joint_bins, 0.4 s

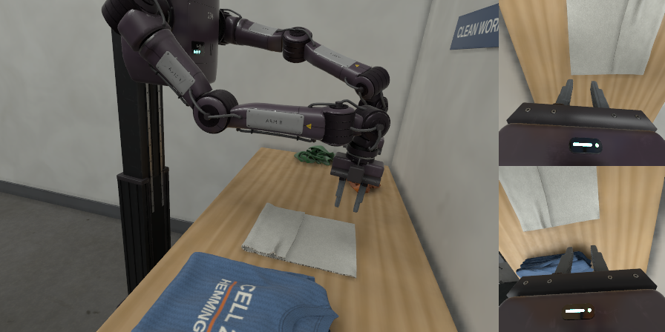R joints 42 -6 -1 53 -26 -99 -59, 627 -130 1032, -6 1 -100, 100 0 -6, 34. L joints 84 -2 -123 28 -71 26 35, 632 125 1033, -5 1 -100, -100 0 5, 34. Torso joints 939. Base. Camera 630 -850 1372, -33 88 -36, 93 37 7

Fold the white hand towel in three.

131 129 127 121 129 131 127 78 125 121 119 115 129 138 125 79 128 138 126 134
